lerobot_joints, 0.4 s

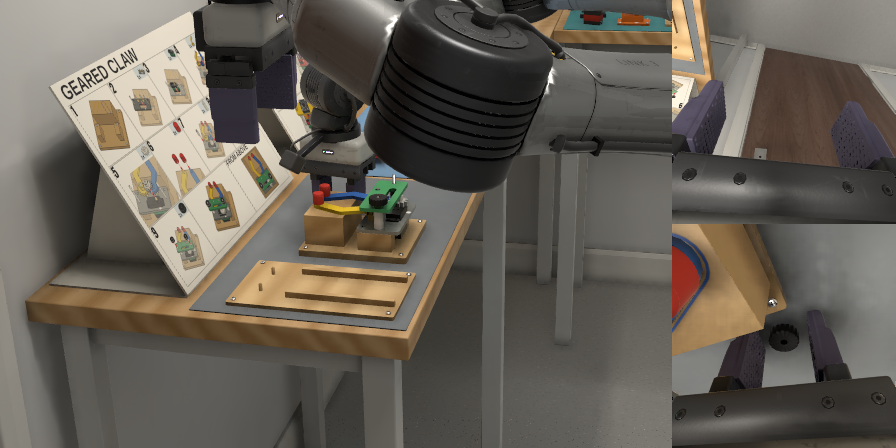R joints 87 37 -107 84 -91 71 -33, 585 -235 15, 0 0 -100, 98 -18 0, 40. L joints 109 53 -88 102 105 -104 51, 499 292 315, 0 0 -100, 0 100 0, 94. Torso joints 317. Camera 148 1203 605, 27 -88 -38, -96 -28 -4
{"right_j1.pos": 86.8, "right_j2.pos": 37.5, "right_j3.pos": -107.2, "right_j4.pos": 84.1, "right_j5.pos": -90.5, "right_j6.pos": 71.0, "right_j7.pos": -32.5, "right_grip.pos": 42, "left_j1.pos": 108.5, "left_j2.pos": 53.2, "left_j3.pos": -88.3, "left_j4.pos": 101.9, "left_j5.pos": 104.6, "left_j6.pos": -103.7, "left_j7.pos": 50.6, "left_grip.pos": 100, "t1.pos": 316.8}

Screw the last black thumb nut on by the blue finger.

{"right_j1.pos": 86.7, "right_j2.pos": 37.7, "right_j3.pos": -107.1, "right_j4.pos": 84.5, "right_j5.pos": -90.7, "right_j6.pos": 70.5, "right_j7.pos": -32.4, "right_grip.pos": 0, "left_j1.pos": 108.5, "left_j2.pos": 53.2, "left_j3.pos": -88.3, "left_j4.pos": 101.9, "left_j5.pos": 104.6, "left_j6.pos": -103.7, "left_j7.pos": 50.6, "left_grip.pos": 100, "t1.pos": 316.8}
